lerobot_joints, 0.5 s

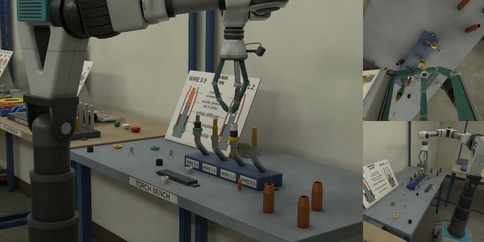R joints 107 56 -109 103 -83 83 50, 481 -238 223, -1 0 -100, -100 9 0, 15, tips 0 -11 199, 13 8 199, -13 8 200. Torso joints 431. Base. Camera -884 -1366 482, 70 69 -17, 70 -71 1
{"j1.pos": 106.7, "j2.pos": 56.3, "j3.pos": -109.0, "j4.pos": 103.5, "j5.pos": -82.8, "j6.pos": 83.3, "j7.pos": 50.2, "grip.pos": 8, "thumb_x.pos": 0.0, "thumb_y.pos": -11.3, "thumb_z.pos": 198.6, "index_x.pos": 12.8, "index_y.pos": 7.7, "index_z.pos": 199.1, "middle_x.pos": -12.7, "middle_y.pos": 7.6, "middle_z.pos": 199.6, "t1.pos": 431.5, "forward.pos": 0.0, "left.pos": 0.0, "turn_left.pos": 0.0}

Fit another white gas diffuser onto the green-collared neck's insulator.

{"j1.pos": 104.2, "j2.pos": 35.2, "j3.pos": -105.9, "j4.pos": 94.4, "j5.pos": -79.4, "j6.pos": 81.6, "j7.pos": 61.8, "grip.pos": 0, "thumb_x.pos": 0.0, "thumb_y.pos": -1.2, "thumb_z.pos": 195.4, "index_x.pos": -6.2, "index_y.pos": -0.4, "index_z.pos": 192.0, "middle_x.pos": 7.2, "middle_y.pos": -1.7, "middle_z.pos": 191.6, "t1.pos": 431.5, "forward.pos": 0.0, "left.pos": 0.0, "turn_left.pos": 0.0}
